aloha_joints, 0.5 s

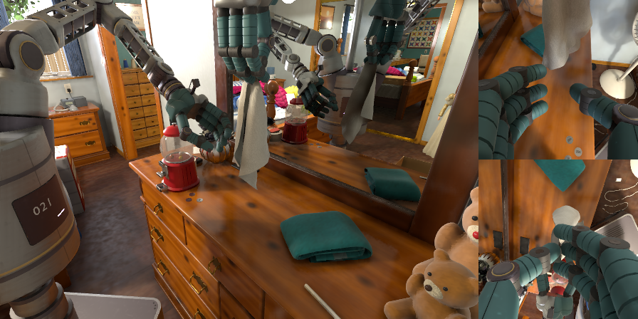R joints -6 50 45 71 133 -80 -3, 735 149 489, 8 12 -99, -56 -82 -14, 0, tips 0 -11 232, 37 5 233, 0 16 237, -37 2 232. L joints 90 47 64 135 21 -1 -20, 602 273 245, 64 -51 -57, -61 -79 1, 38, tips 0 35 232, 37 -32 234, 0 -32 234, -37 -32 234. Torso joints 226. Camera 748 -547 562, -7 90 -42, 100 7 -1
[1.579, 0.822, 1.114, 2.358, 0.361, -0.023, -0.356, 0.19, 0.000, 0.035, 0.232, 0.037, -0.032, 0.234, 0.000, -0.032, 0.234, -0.037, -0.032, 0.234, -0.103, 0.867, 0.790, 1.247, 2.322, -1.393, -0.046, 0.00, 0.000, -0.011, 0.232, 0.037, 0.005, 0.233, 0.000, 0.016, 0.237, -0.037, 0.002, 0.232, 0.226]

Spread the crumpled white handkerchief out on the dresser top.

[1.577, 0.830, 1.124, 2.351, 0.368, -0.052, -0.345, 0.19, 0.000, 0.036, 0.231, 0.037, -0.032, 0.235, 0.000, -0.032, 0.235, -0.037, -0.032, 0.235, -0.202, 0.836, 0.657, 1.251, 2.336, -1.358, 0.549, 0.00, 0.000, -0.001, 0.227, 0.037, 0.005, 0.233, 0.000, 0.004, 0.233, -0.037, 0.002, 0.232, 0.226]
